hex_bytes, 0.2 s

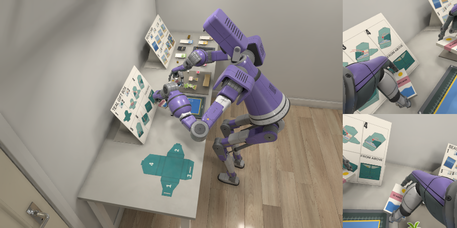R -13 1056 1362, -15 96 -23, -85 -1 52, 59, tips 15 -4 124, 15 97 125, 6 45 63, -10 43 55. L -104 1071 1174, 8 99 14, 84 1 -55, 58, tips 15 2 124, 15 -98 125, 7 -45 62, -10 -43 56. Base. Camera 1163, -3 71 71, 100 4 0

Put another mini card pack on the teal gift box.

8057C48267E07F97E98AA8008008008008008008008008008008008007D08238078008008008C8800800800800800800800800800800800800800800800
